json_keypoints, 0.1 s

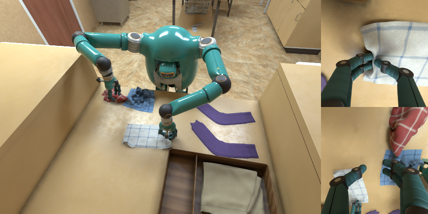R 395 -272 153, 0 0 -100, -100 -1 0, 36, tips 0 -27 146, 12 26 147, -12 26 147. L 527 77 12, 0 3 -100, 10 -99 -3, 1, tips 0 8 139, 12 -10 142, -12 -11 142. Base. Camera 1015 179 878, -62 -17 -77, -21 98 -5
{"right": {"points": [394.9, -272.3, 273.4, 422.7, -272.1, 153.3, 366.5, -272.6, 153.4], "thumb": [0.0, -27.2, 145.9], "index": [11.5, 26.2, 146.7], "middle": [-11.5, 26.1, 146.9]}, "left": {"points": [527.3, 73.4, 132.1, 528.2, 66.8, 11.8, 526.1, 87.6, 12.5], "thumb": [0.0, 7.7, 139.1], "index": [11.5, -10.1, 142.4], "middle": [-11.5, -10.6, 142.1]}, "base": [0.0, 0.0, 0.000]}

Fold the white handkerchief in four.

{"right": {"points": [394.7, -272.6, 273.3, 422.5, -272.4, 153.2, 366.3, -272.9, 153.3], "thumb": [0.0, -26.9, 145.9], "index": [11.5, 25.5, 146.7], "middle": [-11.5, 26.0, 147.0]}, "left": {"points": [527.2, 72.3, 130.1, 528.1, 67.4, 9.7, 526.1, 87.3, 10.6], "thumb": [0.0, 2.7, 139.1], "index": [11.5, -4.1, 142.4], "middle": [-11.5, -5.6, 142.1]}, "base": [-0.1, 0.0, 0.000]}
